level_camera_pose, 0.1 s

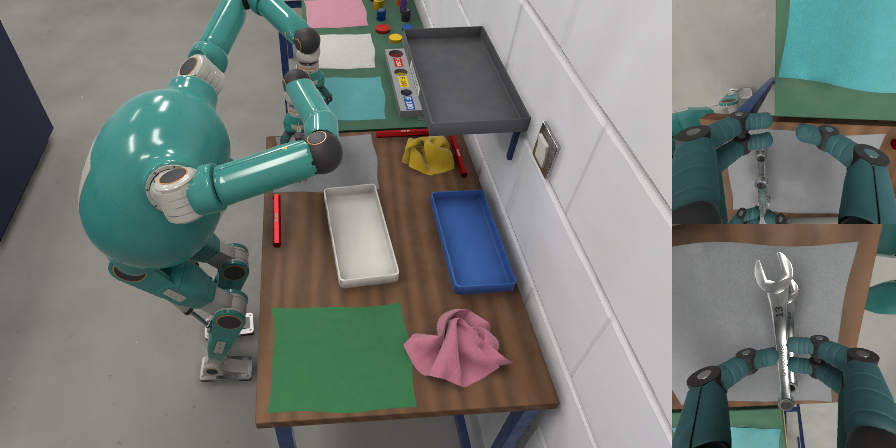R -107 993 1188, 0 100 -1, -100 0 -5, 7, tips 0 -14 130, 12 10 131, -12 10 131. L -87 977 1378, 0 100 1, 100 0 5, 22, tips 0 20 130, 12 -19 131, -12 -19 131. Base. Camera 1045, -1 74 68, 100 1 0
R473748547500600499400500495007t500500500i500500500m500500500 L478744595500600501600500505022t500500500i500500500m500500500 B500500500

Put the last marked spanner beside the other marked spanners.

R472751549500600500400500495000t500504498i500497498m500497498 L478744594500600501600500505022
